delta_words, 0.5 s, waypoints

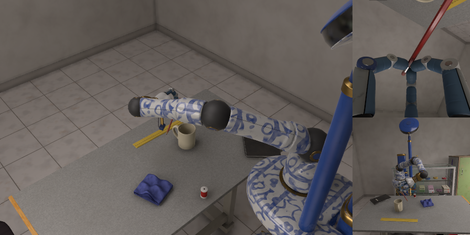R -6 957 1245, 57 45 69, -73 -10 68, 5, tips 0 -14 132, 6 4 132, -9 5 131. Camera 1191, -1 64 77, 100 1 0

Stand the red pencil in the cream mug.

R right 56 up 26 away 34 tipaway 7 ccw 9 tipright 12 close 5t500503499i499496498m500497499
